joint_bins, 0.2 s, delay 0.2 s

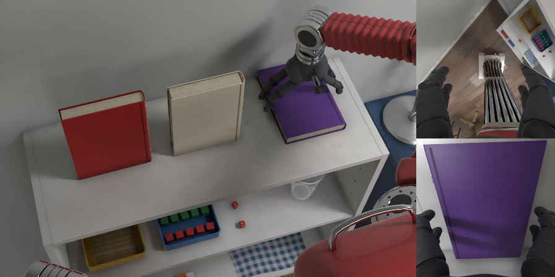R joints 52 93 -75 88 93 -68 -50, 337 -651 22, 0 1 -100, 71 70 1, 126, tips 18 -92 134, 18 90 136, -18 90 136, -18 -91 136. L joints 93 37 -78 116 -82 101 -10, 408 119 230, 0 0 -100, 0 -100 0, 126, tips 18 74 147, 18 -74 147, -18 -74 147, -18 74 147. Torso joints 663. Camera 108 287 1292, 24 -48 -84, -88 -47 1

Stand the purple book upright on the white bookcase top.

128 128 128 127 128 128 127 255 128 129 129 128 127 128 128 127 128 128 129 128 128 128 128 128 128 128 128 255 128 128 128 128 128 128 128 128 128 128 128 128 128
